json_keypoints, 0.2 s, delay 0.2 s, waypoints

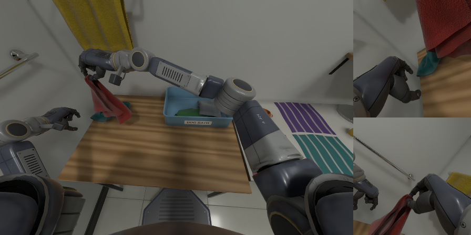R 503 330 361, 13 68 -72, 13 71 69, 0, tips 16 38 123, 16 56 125, 7 45 62, -10 43 56, -22 42 51. L 439 485 152, 26 3 -97, -96 -11 -26, 31, tips 15 -15 124, 15 -79 125, 6 -43 74, -10 -41 65, -22 -39 59. Base. Head 0 52. Camera 108 2 614, 61 0 -79, 0 -100 0
{"right": {"points": [488.0, 247.7, 447.5, 501.9, 322.4, 354.1, 504.4, 336.6, 368.0], "thumb": [15.8, 38.3, 123.2], "index": [16.3, 56.0, 124.8], "middle": [6.6, 45.0, 62.2], "ring": [-10.0, 43.2, 56.2], "little": [-21.8, 41.7, 51.0]}, "left": {"points": [407.6, 480.7, 268.1, 414.1, 481.8, 145.6, 463.4, 487.3, 159.1], "thumb": [14.8, -14.7, 124.1], "index": [15.2, -78.9, 125.4], "middle": [6.1, -43.2, 74.2], "ring": [-9.9, -40.7, 65.4], "little": [-21.6, -39.1, 59.4]}, "base": [0.0, 0.0, 0.000], "head": [0.000, 0.908]}

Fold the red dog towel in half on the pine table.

{"right": {"points": [488.6, 248.6, 448.6, 502.2, 323.3, 355.2, 504.8, 337.5, 369.0], "thumb": [16.2, 46.6, 120.5], "index": [17.8, 46.7, 121.5], "middle": [6.5, 44.3, 63.0], "ring": [-10.2, 43.4, 56.0], "little": [-21.4, 41.7, 51.0]}, "left": {"points": [408.3, 481.5, 267.8, 414.9, 481.2, 145.2, 464.4, 486.9, 158.7], "thumb": [15.0, -15.2, 124.1], "index": [15.2, -78.7, 125.4], "middle": [6.0, -44.3, 72.9], "ring": [-9.9, -40.7, 64.6], "little": [-20.8, -39.4, 58.6]}, "base": [0.2, -0.2, 0.000], "head": [0.004, 0.908]}
